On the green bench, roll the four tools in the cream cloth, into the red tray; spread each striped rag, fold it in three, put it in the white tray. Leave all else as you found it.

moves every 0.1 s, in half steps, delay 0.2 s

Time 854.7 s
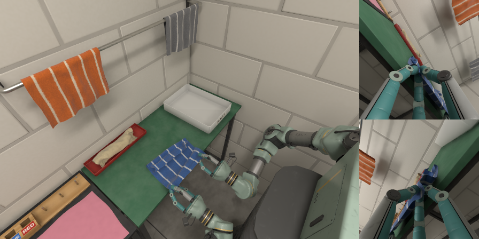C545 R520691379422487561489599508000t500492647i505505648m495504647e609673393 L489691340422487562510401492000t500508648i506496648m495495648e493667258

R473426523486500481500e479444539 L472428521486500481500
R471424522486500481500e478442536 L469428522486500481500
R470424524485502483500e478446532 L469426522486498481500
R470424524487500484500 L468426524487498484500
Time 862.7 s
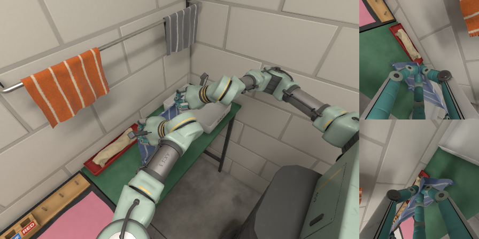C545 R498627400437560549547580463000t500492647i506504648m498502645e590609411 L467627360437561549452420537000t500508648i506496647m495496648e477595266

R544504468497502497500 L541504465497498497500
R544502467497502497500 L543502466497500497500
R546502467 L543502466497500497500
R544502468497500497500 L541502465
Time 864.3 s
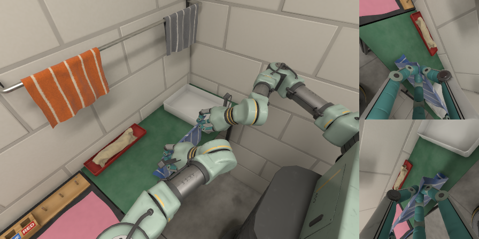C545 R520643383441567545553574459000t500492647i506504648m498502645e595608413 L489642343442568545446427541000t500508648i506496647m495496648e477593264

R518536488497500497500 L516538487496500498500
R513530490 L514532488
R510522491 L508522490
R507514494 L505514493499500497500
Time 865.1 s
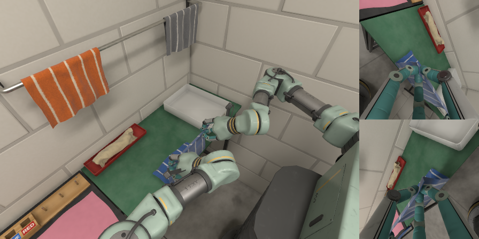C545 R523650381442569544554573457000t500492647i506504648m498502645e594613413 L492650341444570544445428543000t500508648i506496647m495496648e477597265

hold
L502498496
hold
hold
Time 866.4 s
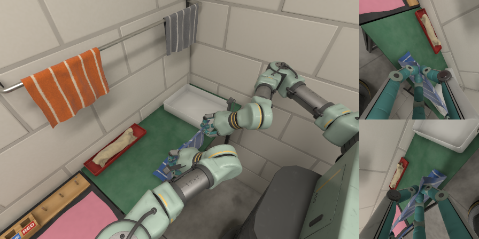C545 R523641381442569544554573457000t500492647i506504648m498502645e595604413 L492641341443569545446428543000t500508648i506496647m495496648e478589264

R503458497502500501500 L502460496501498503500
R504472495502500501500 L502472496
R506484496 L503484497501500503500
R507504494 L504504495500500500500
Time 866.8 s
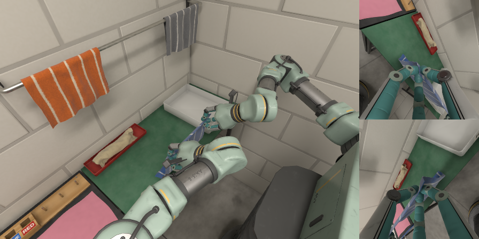C545 R523633380442568545553573458000t500492647i506504648m498502645e595598412 L492633340442568545447426542000t500508648i506496647m495496648e480584263

R510524491499500497500 L508524492498500499500
R513542490497500497500 L511542489497500497500
R515552489496500494500 L514552488497500497500
R515554489 L514556488498500495500
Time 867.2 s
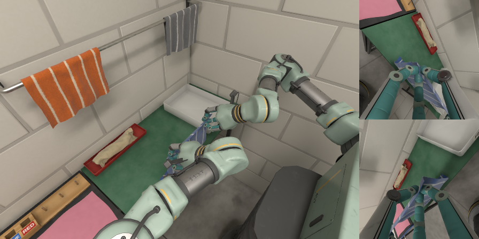C545 R524636379443568545554573458000t500492647i506504648m498502645e594599412 L493636340442568545446427542000t500508648i506496647m495496648e479585263

R515550489497500497500 L514552488497500497500
R513546490497500497500 L511548489497500497500
R511542489497500497500 L511542489497500497500e492538508
R509534493497500497500 L508534492497500497500e495534507
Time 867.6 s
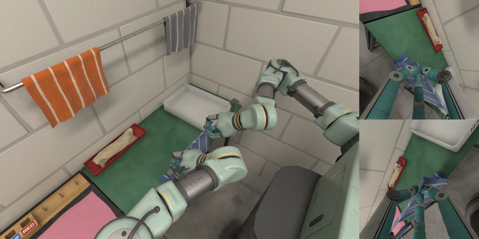C545 R526645378444570544556571457000t500492647i506504648m498502645e594604412 L495645338444570544445429543000t500508648i506496647m495496648e478590265

R507524494 L507526494e494528504
R506514496499500497500 Le497522503
hold
L502502496
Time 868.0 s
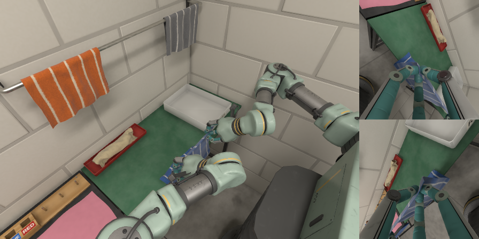C545 R527650377445572543556570456000t500492647i506504648m498502645e594608413 L496650337445572543444430544000t500508648i506496647m495496648e478594266

L502500496
hold
hold
hold
hold
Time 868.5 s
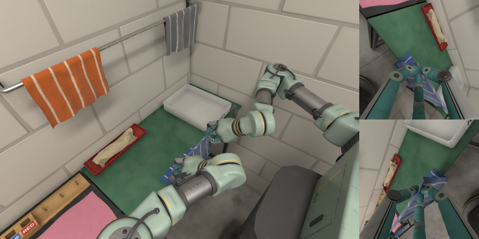C545 R527650377446572543557569456000t500492647i506504648m498502645e593608413 L496651337445572543444430544000t500508648i506496647m495496648e477595266

R500504500 L498504499
R494510504 L493510501
R488518508 L486518507498498499500
R484524513 L482524512
R480532516e504558500 L479532515
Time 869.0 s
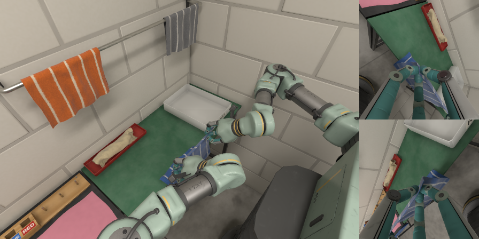C545 R527652378446572543557569456000t500492647i506504648m498502645e594610413 L495652338445572543444430544000t500508648i506496647m495496648e477597266

R477536519e506562500 L476536516
R475538518 L473538517
R474538520 L473538517
R475538518 L473538517
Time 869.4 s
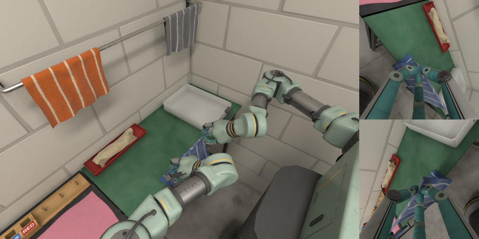C545 R523657381446572543557569455000t500492647i506504648m498502645e594619413 L492657341445572542443431544000t500508648i506496647m495496648e476603266

R474536520 L473538517501500498500
R476538520498500499500 L473538517499500497500
R476538520 L473538517
R476538520 L475540518
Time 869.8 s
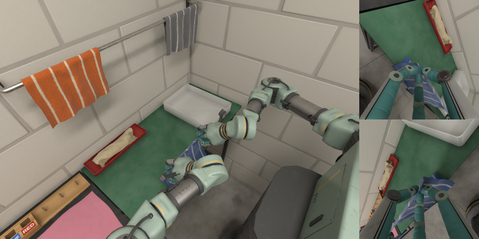C545 R518664384446572543557569455000t500492647i506504648m498502645e595626412 L487664344446573542443431545000t500508648i506496647m495496648e476610266

R477538519499500497500 L475540518498500499500
R478536517 L476538516499500497500
R480532516499500497500 L479532515
R484526513498500499500 L482526512499500497500
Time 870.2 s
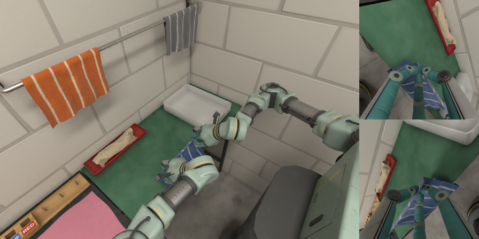C545 R514671388447574542558568455000t500492647i506504648m497503645e595631411 L482671348446574541442432545000t500508648i506496647m495496648e476616266

R489520511498500499500 L486520507
L492512503
R499504502
hold
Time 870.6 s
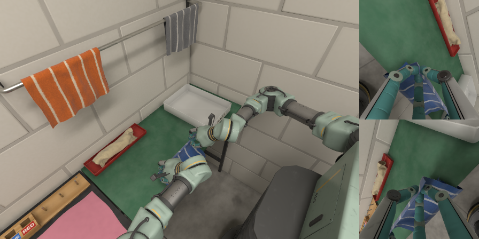C545 R510676390448575541559567454000t500492647i506503648m497502645e595633411 L479676350448575541441434546000t500508648i506496647m495496648e476619266

L501498498
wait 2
R502492501 L501492498
R500482500 L501482498499498502500
R500470500502500501500 L498470499501498503500
R500460500501500503500 L497462501
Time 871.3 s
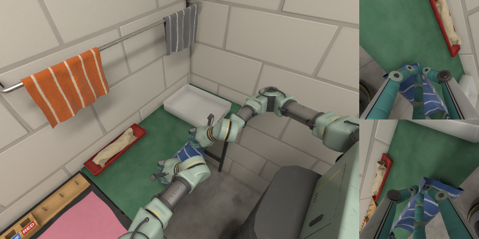C545 R510676390448574541559567454000t500492647i506503648m497502645e595633411 L479676350448575541441433546000t500508648i506496647m495496648e476619266

R499452502503500503500 L496454500503500503500
R497448503 L495448502
R497446503503500503500 L495444502503500503500
R497444503 L497446503
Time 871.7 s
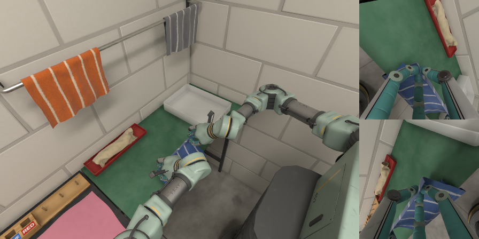C545 R510669391447573542558568455000t500492647i506504648m497503645e595629411 L479669351446573542442432545000t500508648i506496647m495496648e476614266

R497444503503500503500 L497444503503498503500
R497442503503500503500 L497444501502498505500
R497442501503500503500 L497444501
R497442501503500503500 L495444502502500505500
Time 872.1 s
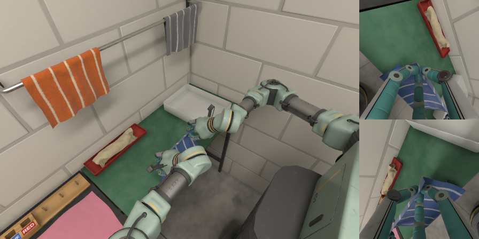C545 R509661392445572543557569456000t500492647i506504648m497503645e594623412 L478660352445572543443431544000t500508648i506496647m495496648e476608266

R497442501503500503500 L495444502
R497444503503500503500 L495444502503500503500
R497440503503500503500 L495442502503500503500
R497440503503500503500 L495438502504500506500
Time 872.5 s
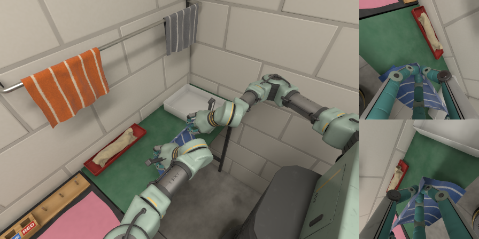C545 R508651392444570544555571457000t500492647i506504648m497503645e593617412 L477651352443570543445429543000t500508648i506496647m495496648e476602266

R495434502505500504500e492470499 L495434502
R494430504504500506500e494472498 L494432504504498506500e503478499
R494428504504500506500 L494430504504498506500e506468500
R494428504504500506500 L494430504504500506500
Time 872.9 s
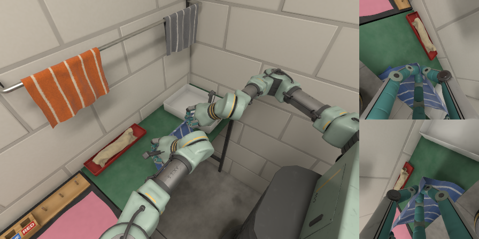C545 R507641393442568545554573458000t500492647i506504648m497503645e592611412 L476641353442568545447427542000t500508648i506496647m495496648e477596265

R494432504505500504500 L494432504504500506500
R496436505505500504500 L495438502505500504500
R497448503504500506500 L497446503505500504500
R499458502504500506500 L497458501505500504500
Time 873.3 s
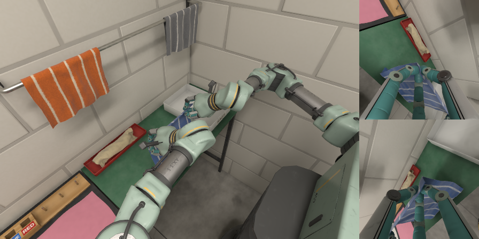C545 R505630394440565547552576460000t500492647i506504648m497503645e592604412 L474630354440565546449424540000t500508648i506496647m495496648e478590264

R501472498 L500472500
R506486496 L507488494501500503500
R520504484 L518502484
R532516475499500497500 L531514474498500499500
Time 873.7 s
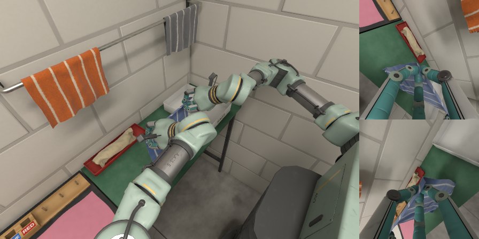C545 R505623395439563548549578461000t500492647i506504648m497503645e592602411 L474623355438563548450422538000t500508648i506496647m495496648e479588264

R542520468497500497500 L540520467497500497500
R547520466 L545522465495498496500
R547518466497500497500 L547520466495498496500
R545518465496500494500 L545518465495500496500
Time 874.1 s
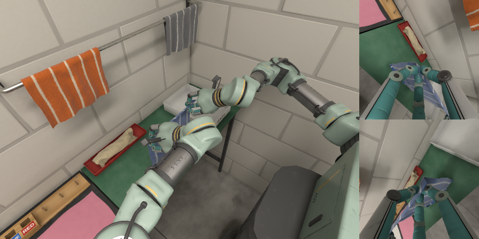C545 R509626391439564547550577461000t500492647i506504648m497503645e594600412 L478626351439564547450423539000t500508648i506496647m495496648e479586263

R539518469 L541518470496500494500
R533522473496502494500 L533522473
R526530479 L526530479498500495500
R521538485495500496500 L520540483495500496500
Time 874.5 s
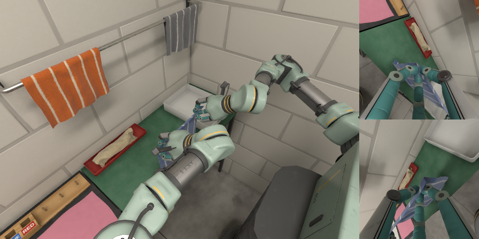C545 R517630385441566546552575459000t500492647i506504648m497503645e595598412 L486630345441566546448425541000t500508648i506496647m495496648e480584262

R516546487495500496500e498540506 L516546487495500496500
R515550489496500494500 L514550488495500496500
R513552490 L513550490497500497500
R513550490497500497500 L513550490498500495500
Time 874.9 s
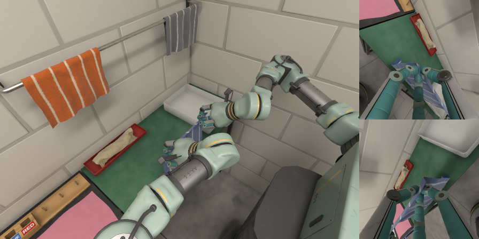C545 R520637383443569545554573457000t500492647i506504648m497503645e595602413 L489637343442569544446427542000t500508648i506496647m495496648e479587264

R513546490497500497500 L511546489497500497500
R512540492497500497500 L510542491497498497500
R509532493 L508532492
R507524494499500497500 L507524494499500497500e495530502
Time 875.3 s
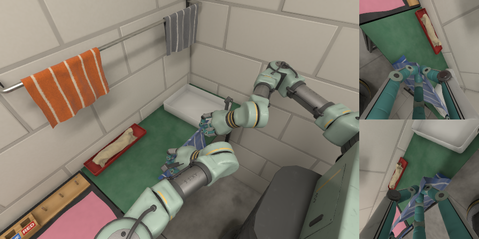C545 R522646381444571544556571456000t500492647i506504648m497502645e594607413 L491646341444571543444429544000t500508648i506496647m495496648e478592265

R504512495 L504512495
R503504497
L502500496
hold
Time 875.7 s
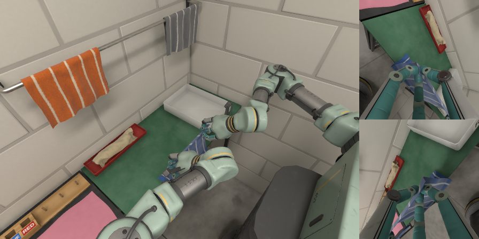C545 R523650381445572543557570456000t500492647i506503648m498502645e594609413 L492650341445572542443430544000t500508648i506496647m495496648e477595266

hold
hold
hold
hold
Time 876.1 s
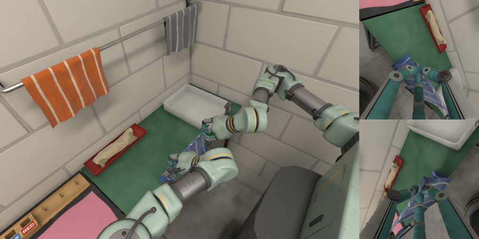C545 R523650381445572543557569456000t500492647i506503648m497502645e594609413 L492650341445572543443430544000t500508648i506496647m495496648e477595266

hold
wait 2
R497500501 L497498503
R491502507 L491500507
R484506513 L482506512
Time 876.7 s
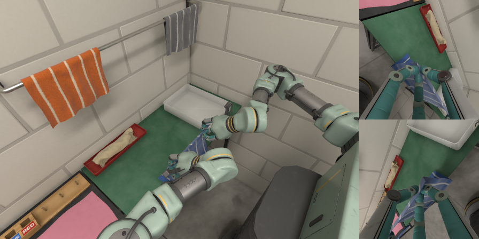C545 R523650381445572543557569456000t500492647i506503648m497502645e594609413 L492650341445572543443430544000t500508648i506496647m495496648e477595266

R477508519 L476510516
R474514521 L472514521
R473518523 L470518520
R474522521 L472520521
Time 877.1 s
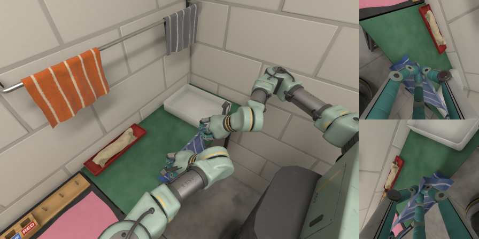C545 R519652383446572543557569456000t500492647i506503648m497502645e594613413 L488652343445572542443431544000t500508648i506496647m495496648e477598265

R474524520 L473524519
R477528519498500499500 L475528518498500499500
R478532517 L478534517
R480536517 L479536515
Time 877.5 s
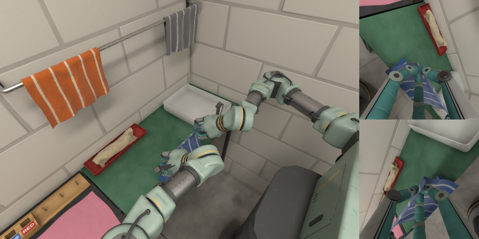C545 R514657387446572543557569455000t500492647i506503648m497502645e594618413 L483657348445572542443431544000t500508648i506496647m495496648e476603266

R480540516 L481540514501500498500
R484540513500500500500 L482540512501500498500
R486540512498500499500 L485542509499500497500
R488540508 L488542508
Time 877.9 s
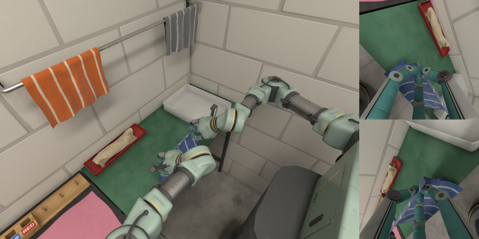C545 R511663390446573542557568455000t500492647i506503648m497502645e594624412 L480663350446573542442432545000t500508648i506496647m495496648e476610266

R491542507498500499500 L491542507
R493540506 L491540505498500499500
R493536506 L494536504
R497530503501500498500 L495530502
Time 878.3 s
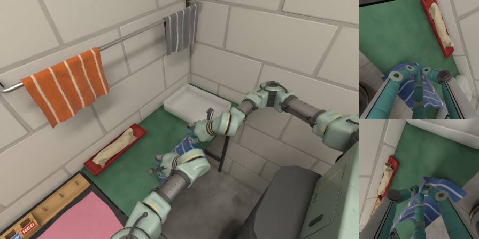C545 R508670392447574541558568454000t500492647i506503648m497502645e594629411 L477670352446574541442432545000t500508648i506496647m495496648e476615267

R499522502 L497522501501500498500
R500514500 L500512500
L501504498
R503500499
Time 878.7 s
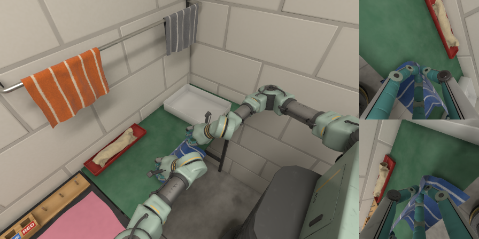C545 R507675392447574541558567454000t500492647i506503648m497502645e594632410 L476675353447574541441433546000t500508648i506496647m495496648e476618267

hold
hold
R503502497 L503504497499500502500
R505510498501500503500 L504510495501500503500
R509520495504500506500e509530495 L508520492504500506500
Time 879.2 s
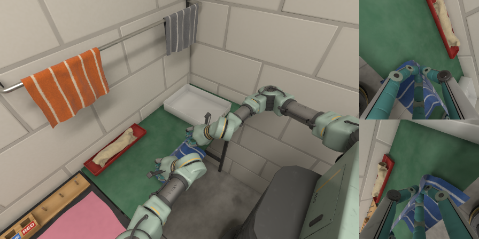C545 R507676392447574541558567454000t500492647i506503648m497502645e594632410 L476676353447574541441433546000t500508648i506496647m495496648e476619267

R511526494505500509500e513538495 L510526491506500507500
R515532489507500509500 L514534488507500509500
R518534488507500509500 L517536485509500510500
R520536484509500510500 L520538484508500512500
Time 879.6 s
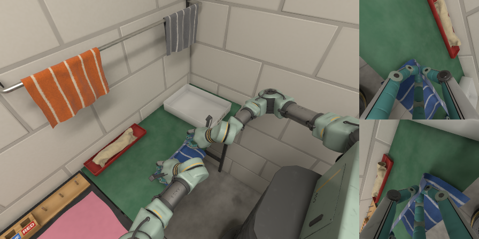C545 R509681392444571543556570456000t500492647i506503648m497502645e596638410 L477681352445571543444430544000t500508648i506496647m495496648e477623267

R522536483510500513500 L521536481510500513500
R526534480510500513500 L524536480510500513500
R528532479510500513500 L526534479510500513500
R529530478510500513500 L527530477510500513500
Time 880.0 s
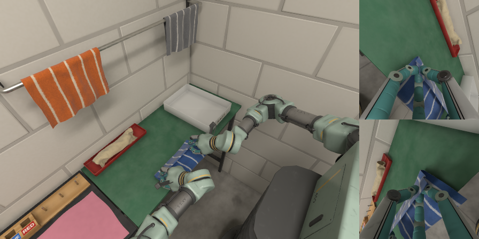C545 R512687389440565547551576460000t500492647i506504648m497503645e599645408 L481687349440565547449424540000t500508648i506496647m495496648e478631266

R529528478512500514500 L529526478510500513500
R528522479512500514500 L527522477512500514500
R526518480512500514500 L526520479511500515500
R523514481510502513500 L523514481509500515500
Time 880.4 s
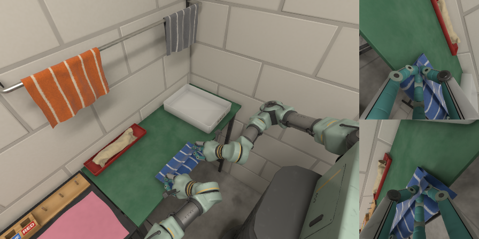C545 R516692386435557550545582465000t500492647i506504648m497503645e603652406 L485692346436557551455418536000t500508648i506496647m495496648e480639264

R520510483510502513500 L520510484510500513500
R517506485507500509500 L516506487509498510500
R513502490505500509500 L514504488m537523460
R509500495 L508500492503500503500
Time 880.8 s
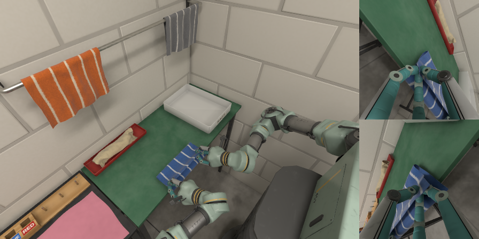C545 R519694383432550554539587469000t500492647i506504648m497503645e605658404 L488694343431549554462413531000t500508648i506496647m495496648e482647263

hold
R503498499502500501500
hold
hold
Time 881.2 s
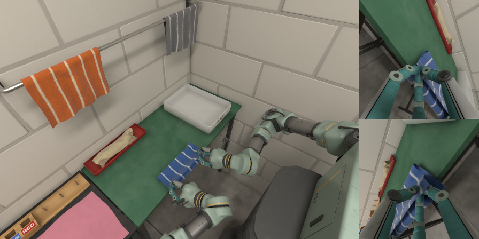C545 R520694382431547554537588470000t500492647i506504648m497503645e606659404 L489695343431548554463412530000t500508648i506496647m495496648e483648262

R505498498501500503500 L503498497503500503500
R509500495504500506500 L507498494506498507500
R513504490507500509500 L512502492507498509500
R515506489511500511500 L515502489510498513500
R514504488511500511500 L515504489509500510500
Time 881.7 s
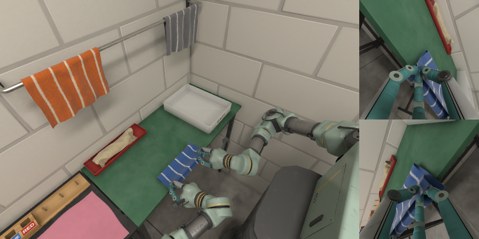C545 R521695382429545555535590472000t500492647i506504648m497503645e607661403 L490695342429544555465410527000t500508648i506496647m495496648e484650262

R511502489509500510500 L513502490509500510500
hold
hold
R503498499
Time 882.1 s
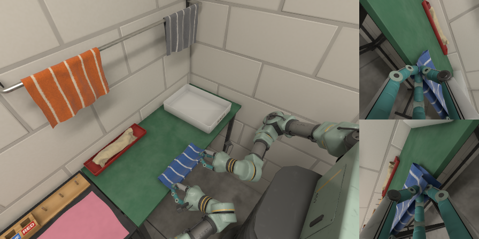C545 R523696380427538557530593477000t500492647i506504648m498503645e609664401 L492695341427537557470407523000t500508648i506496647m495496648e486655261

hold
hold
hold
hold
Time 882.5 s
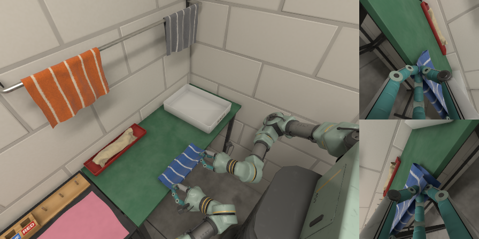C545 R523696380427537557529593477000t500492647i507503648m498503645e609664401 L492696341427537557471407523000t500508648i506496647m495496648e486655261

hold
Rt500532476
Rt500525482i467482469m526483475 Lt500472480i468519469m530519469
Rt500507493i486493488m507494492 Lt500491492i487508488m511508488
Rt500491499i506505497m488505501 Lt500508498i507496498m492497498
Rt500488500i511508498m484507502 Lt500512499i511494499m487495499
Rt500488501i511508499m482508504 Lt500513501i513493501m486494501
Rt500493501i508505501m489505502 Lt500508501i509495502m491495502
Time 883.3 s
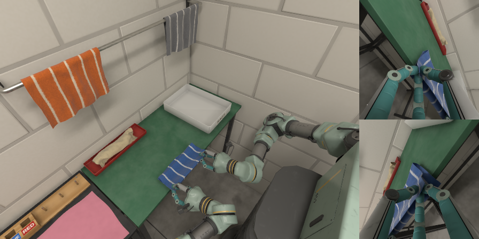C545 R523696380427537557529593477003t500488645i509504646m495504643e609664401 L492696341427537557471407523003t500511645i508496645m493495645e486655261

Rt500498500i503502501m496502501 L503498499t500502500i503498501m497498501
Rt500497500i503501501m498501500 Lt500502500i503498500m497498500
R503498497t500489500i510505501m491505500 L503498497t500510500i509495500m491495500
R506498496502500501500t500481500i516509500m484509500 L506498496501500503500t500518500i516491500m484491500
